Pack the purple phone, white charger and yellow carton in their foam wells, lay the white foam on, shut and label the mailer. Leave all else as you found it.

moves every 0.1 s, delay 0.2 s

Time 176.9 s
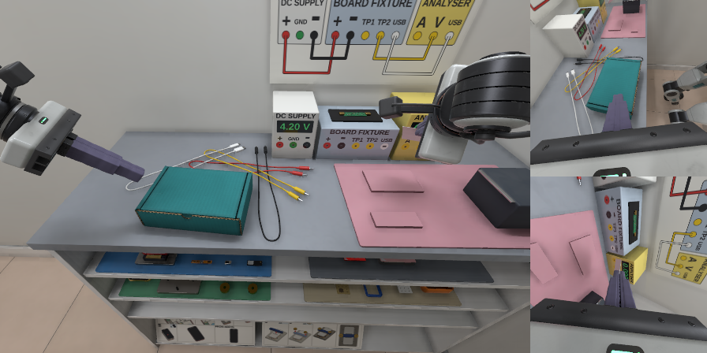C541 R578561363530559575520419555000e622511275 L440576345569571517523500403000e379560267

R473499501499481501500
R473500500500481501500
R473501499500481501500e505503492
R473501499500482501500
R472500499500481501500
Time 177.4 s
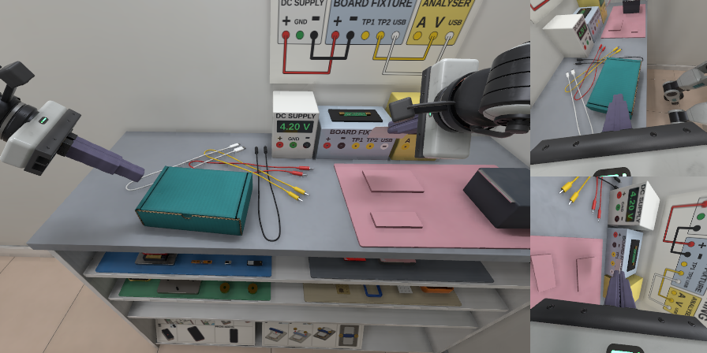C541 R563560364501561579501421561000e625513270 L439575345569571517523500403000e379560267

R472501498500481501500
R472502497501481501500
R471503496501481502500
R471503496501481502500
R470503496501482502500
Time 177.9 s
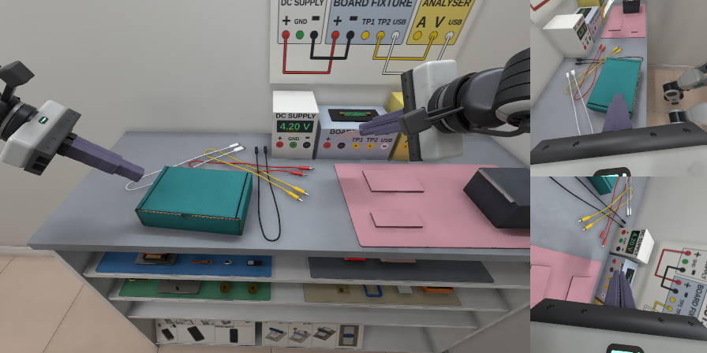C541 R547561363473561575481420558000e627516269 L439575345569571517523500403000e379560267

R470503496501482503500e497499505
R469504494501481504500
R469505494502481504500
R469506493502482504500
R468506493502482505500
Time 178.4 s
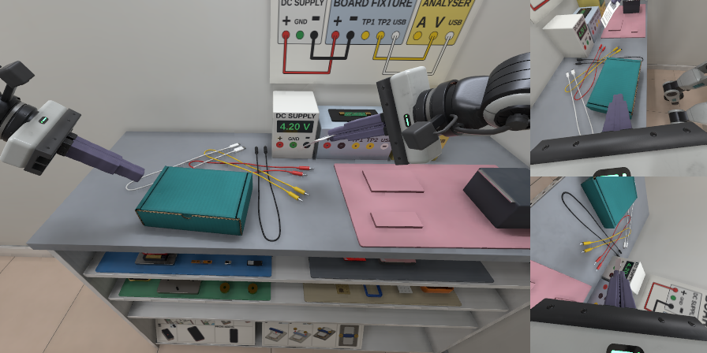C541 R531563360446557562467418547000e625517272 L440575345569571517523500403000e379560267

R468505493502482505500
R469506493502482505500
R468506492502482505500
R468507491502482506500
R469506491502481506500
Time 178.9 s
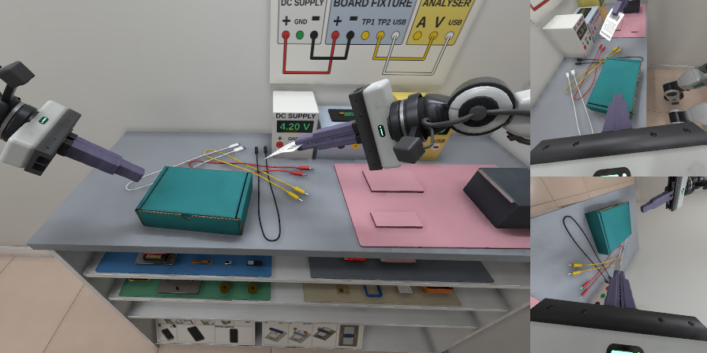C541 R514566357424550542461414532000e621526281 L440575345569571517523500403000e379560267

R470505491502481506500
R469505491502482506500
R468507491502482506500
R466509492502482505500e471521523
R462512493502484505500
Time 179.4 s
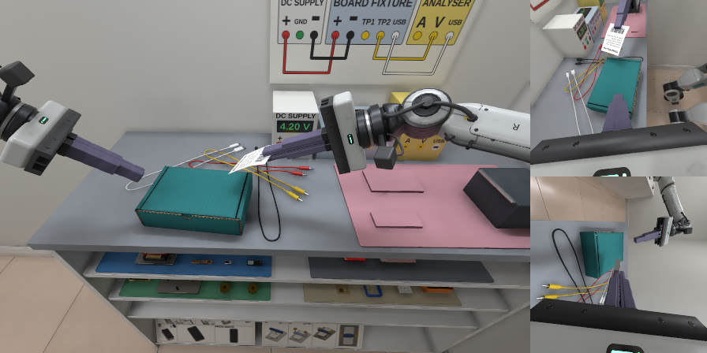C541 R498569352410541517462409517000e614539290 L439575345568571517523500403000e379560267

R457517496502488504500
R456522500502493502500
R465524502501497501500
R477524502
R490523502
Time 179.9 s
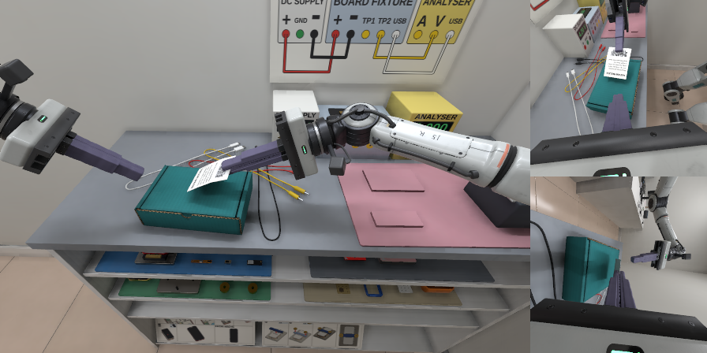C541 R477576350406533494466406505000e595550302 L439575345568571517524500403000e379560267

R497520501
R500512500
R500505500
hold
hold
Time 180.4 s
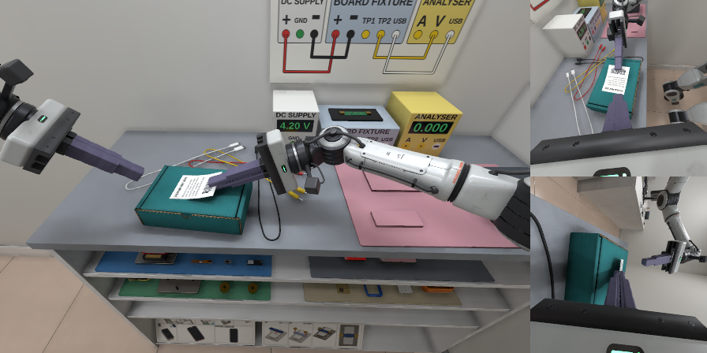C541 R471587350406533493467406505000e589557304 L439575345569571517523500403000e379560267

L509507502e503500501
L518513504
L524518505
L526521506
L522518505500501500500
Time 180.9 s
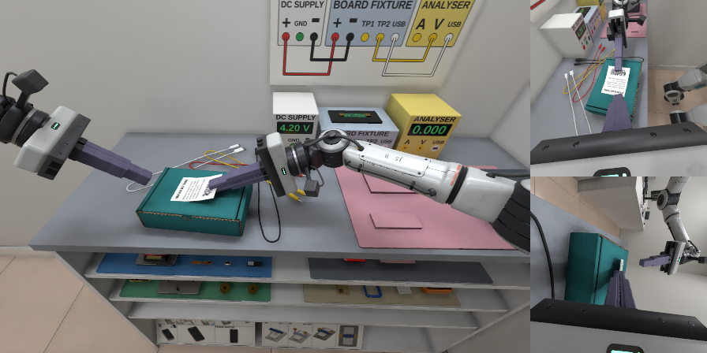C541 R471589350406533493467406504000e588558304 L443579345569571517523500403000e380562268

L515515503
L509514502
L505513501
L502509501
L501507501
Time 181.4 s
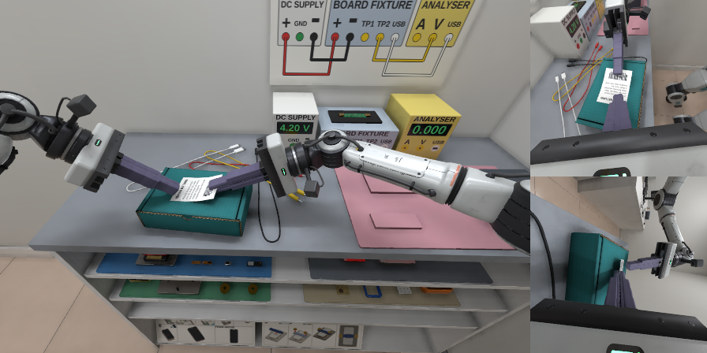C541 R471589350406533493467406505000e588558303 L453589348569571516522500403000e384567270

L500507500
hold
hold
R500500500500500500514
R500500500500500500509
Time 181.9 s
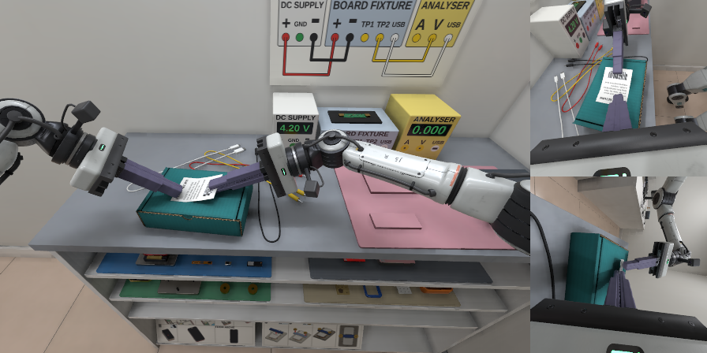C541 R471589350406533493467406504000e588558304 L454590348569570516522500403000e384567270

hold
hold
R501503500499500499500
hold
hold
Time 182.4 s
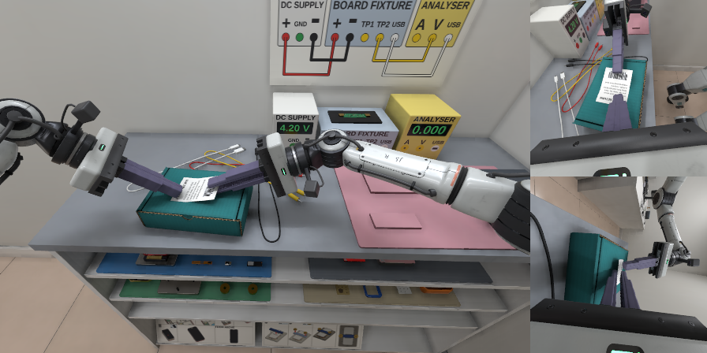C541 R471588350406533494467406504009e589558304 L454590348569570516522500403000e384567270

hold
hold
R508500500
R517499499e512506493
R521498498
R518498499
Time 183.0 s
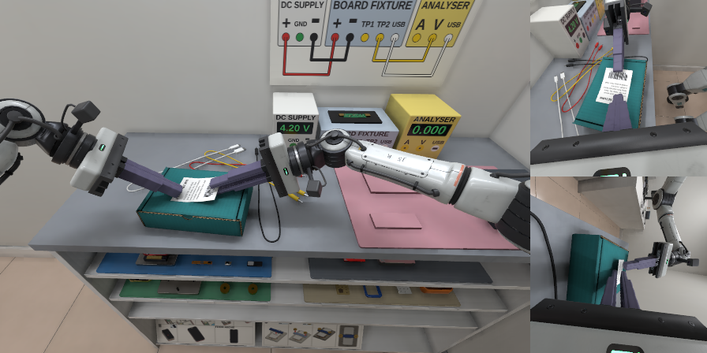C541 R473588350406533493466406505009e590557303 L454590348569570516522500403000e384567270

R511498499
hold
R500500501
hold
hold
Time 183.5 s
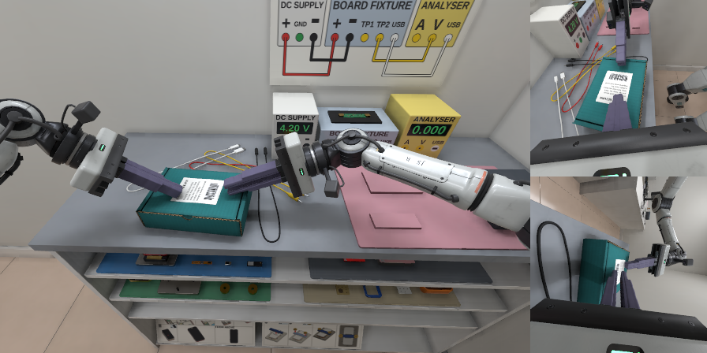C541 R479588349406533493466406505009e595559300 L454590348569570516522500403000e384567270

hold
R499491501500500500503
R496483502500501499503
R486486506501503496503
R475496509502504492491
R468503511502505490500
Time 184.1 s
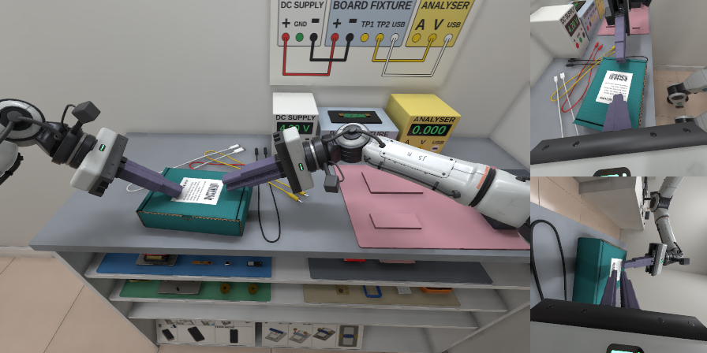C541 R479584350406534494466406505009e595557301 L454590348569570516522500403000e384567270

R467506512502507490500
R467507512502507490500
R469507512502506490500
R475509509501505493500e471480509
R483511506501503496500
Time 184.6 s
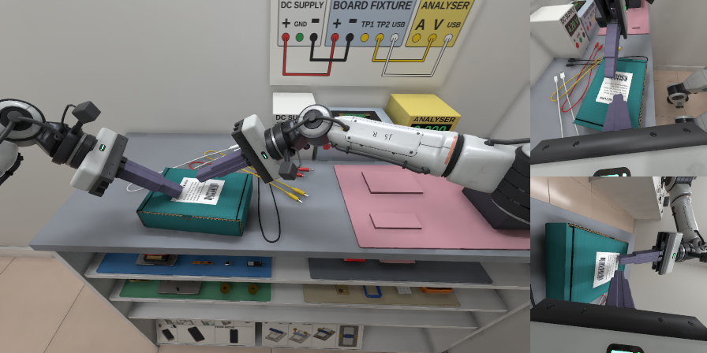C541 R461585356414551505449414506000e578543310 L454590348569570516523500403000e384567270

R491512504
R495511502
R500509500
R503505497
R508505494
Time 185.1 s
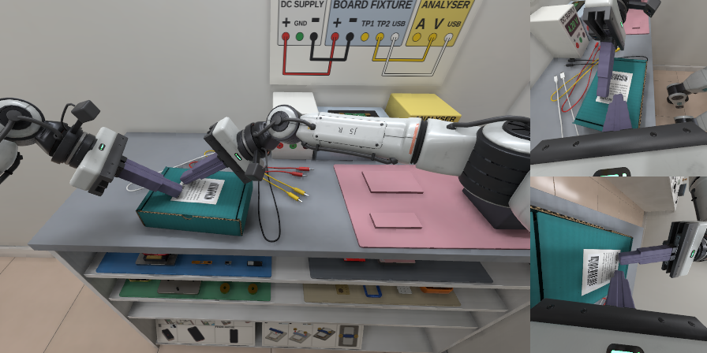C541 R454590358417555509445417507000e572542311 L454590348569570516523500403000e384567270

R512505492499500499500
R515505491
R516505492
R517505494
R518505495
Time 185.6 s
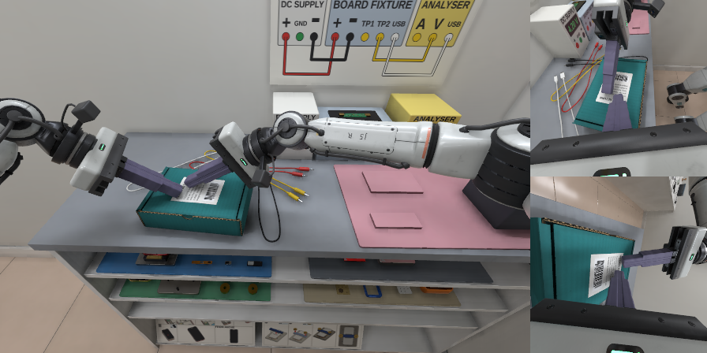C541 R458590355417554510446416507000e579541310 L454590348569570516522500403000e384567270

R518505496499500498500
R518505497
R518505497
R518505497
R518504497
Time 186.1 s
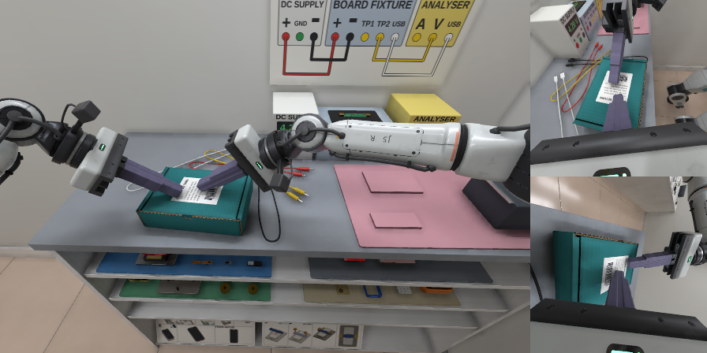C541 R465590353417555510445417507000e585540308 L454590348569570516522500403000e384567270

R517504497
R511504499
R506504500
hold
hold
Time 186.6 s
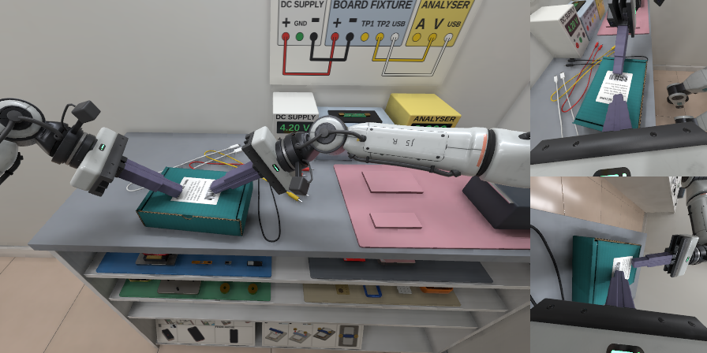C541 R472590351417555510446416507000e591541306 L454590348569570516523500403000e384567270

R502498500 L499500500
R502492500499500499514 L498493499499500501514
R505482496500500500512 L493483496500500501511
R510475490500500500530e513480494 L487475493500500500530e496494498
R517468485 L480467490e490485495
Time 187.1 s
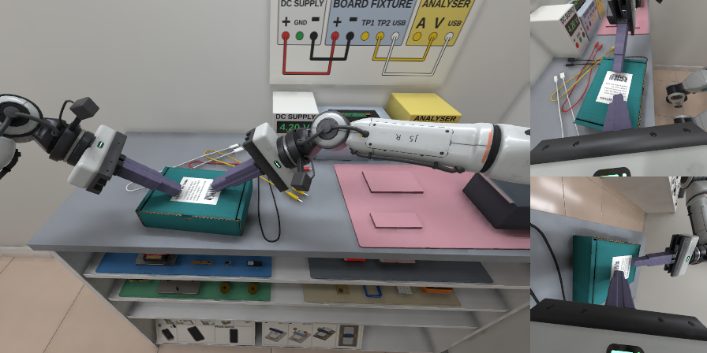C541 R473586350417555509445417507000e593538305 L453587347569571516522500403000e383566270

R520464483500500500540 L477464489500500500540
R518469485 L479467490
R513477489 L485476492
R506488494 L492488496
hold
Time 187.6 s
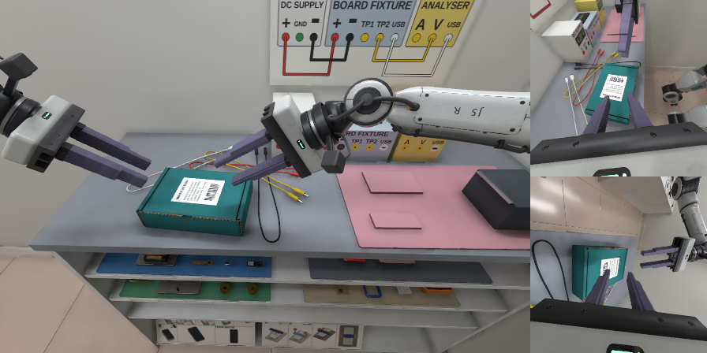C541 R482571343417555510445417507040e602529300 L443571342568571516523500403040e379560268

L500500500
hold
hold
hold
hold
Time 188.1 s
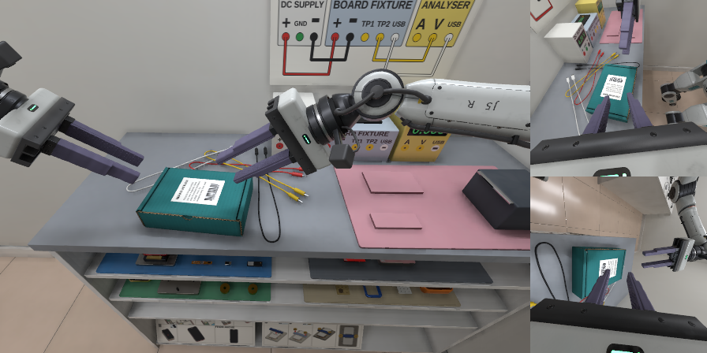C541 R483569342417555510445417507040e603528298 L442569342569571516523500403040e378558267

hold
hold
hold
hold
hold
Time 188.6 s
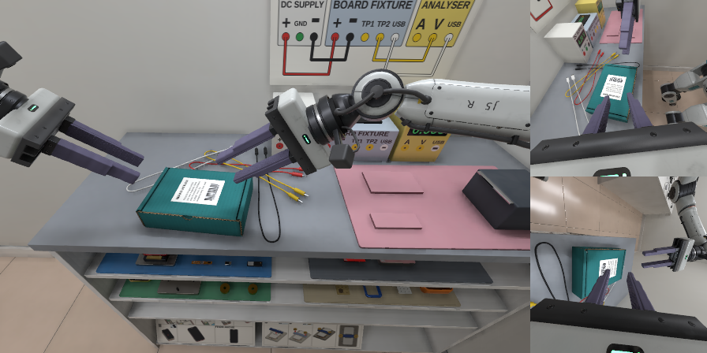C541 R483569342417555510445417507040e603528298 L442569342569571516523500403040e378558267

done
